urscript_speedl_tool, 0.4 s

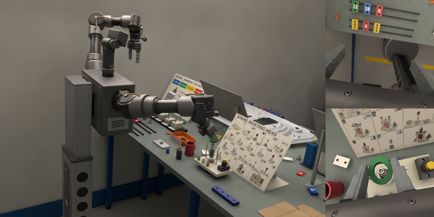R 337 783 1887, 55 77 34, 53 0 -85, 38. L -157 499 2482, 0 100 0, 47 0 -88, 110. Base. Camera 961, 2 32 95, 100 -7 0

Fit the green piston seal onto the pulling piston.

speedl(in_tool([-0.063, 0.000, 0.070, 0.00, 0.00, 0.00]), a=5) # right
rq_move(171) # right
speedl(in_tool([0.000, 0.000, 0.000, 0.00, 0.00, 0.00]), a=5) # left
rq_move(0) # left
set_base([0.000, 0.000, 0.000])
